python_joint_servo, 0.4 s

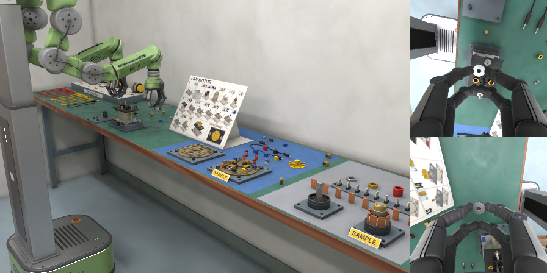R joints 9 -25 77 56 127 139 -58, 459 -256 142, -1 0 -100, -100 7 1, 17, tips 19 -16 147, 18 17 146, -18 6 143, -18 -6 143. L joints -33 -27 80 59 60 -148 -79, 395 -5 172, 0 1 -100, 99 14 0, 16, tips 18 16 146, 18 -16 145, -18 -7 143, -18 5 142. Torso joints 757. Base. Camera -642 -2010 641, 60 74 -30, 78 -63 -2
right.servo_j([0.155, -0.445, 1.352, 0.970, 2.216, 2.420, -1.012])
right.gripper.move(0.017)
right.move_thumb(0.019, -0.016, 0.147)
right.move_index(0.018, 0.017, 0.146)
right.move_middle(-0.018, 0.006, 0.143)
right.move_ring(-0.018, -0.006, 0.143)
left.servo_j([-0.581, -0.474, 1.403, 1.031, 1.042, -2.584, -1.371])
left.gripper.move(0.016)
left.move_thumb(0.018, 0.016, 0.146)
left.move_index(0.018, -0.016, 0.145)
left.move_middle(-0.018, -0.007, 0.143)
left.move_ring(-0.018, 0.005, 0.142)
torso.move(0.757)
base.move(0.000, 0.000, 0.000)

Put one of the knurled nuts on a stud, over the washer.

right.servo_j([0.441, -0.320, 1.223, 0.937, 2.267, 2.340, -0.938])
right.gripper.move(0.002)
right.move_thumb(0.018, -0.003, 0.142)
right.move_index(0.019, 0.000, 0.140)
right.move_middle(-0.018, 0.000, 0.140)
right.move_ring(-0.018, -0.001, 0.140)
left.servo_j([-0.741, -0.114, 1.225, 0.805, 0.969, -2.488, -1.401])
left.gripper.move(0.002)
left.move_thumb(0.018, 0.006, 0.142)
left.move_index(0.018, 0.000, 0.139)
left.move_middle(-0.018, -0.003, 0.141)
left.move_ring(-0.018, 0.001, 0.141)
